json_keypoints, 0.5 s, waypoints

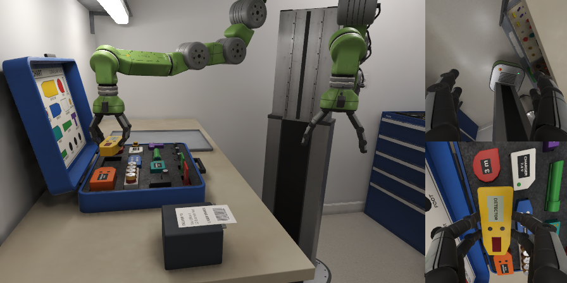R 605 -404 972, -1 0 -100, -61 79 0, 48, tips 19 -32 146, 18 32 146, -18 32 146, -18 -32 146. L 370 229 1025, 0 0 -100, 19 -98 0, 126, tips 18 74 147, 18 -74 147, -18 -74 147, -18 74 147. Base. Camera 1199 364 1225, -82 -52 -26, -54 84 3
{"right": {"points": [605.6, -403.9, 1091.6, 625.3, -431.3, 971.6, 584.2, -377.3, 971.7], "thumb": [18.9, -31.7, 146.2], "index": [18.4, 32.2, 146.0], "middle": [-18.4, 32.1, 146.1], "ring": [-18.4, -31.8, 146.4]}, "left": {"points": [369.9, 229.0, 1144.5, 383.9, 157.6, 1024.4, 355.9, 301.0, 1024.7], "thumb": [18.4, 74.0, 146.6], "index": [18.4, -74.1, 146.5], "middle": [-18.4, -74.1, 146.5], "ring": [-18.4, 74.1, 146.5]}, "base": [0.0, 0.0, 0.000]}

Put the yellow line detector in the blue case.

{"right": {"points": [616.8, -394.7, 1065.8, 636.0, -413.9, 945.9, 598.4, -376.3, 945.7], "thumb": [18.8, -10.8, 140.3], "index": [18.4, 3.8, 136.9], "middle": [-18.4, 3.6, 137.0], "ring": [-18.4, -1.8, 136.6]}, "left": {"points": [369.6, 229.1, 1144.5, 383.7, 157.7, 1024.4, 355.7, 301.1, 1024.7]}, "base": [-0.1, -0.1, 0.000]}
